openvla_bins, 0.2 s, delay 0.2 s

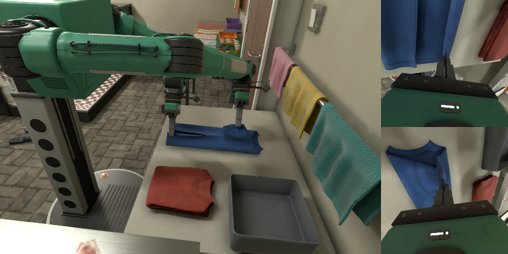R 188 -14 892, -8 99 10, -8 9 -99, 3. L -76 23 918, -6 99 14, -9 14 -99, 4. Base. Camera 571, 3 -83 -55

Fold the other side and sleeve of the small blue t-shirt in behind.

129 132 141 119 127 129 13 128 129 132 119 127 130 0 128 128 128
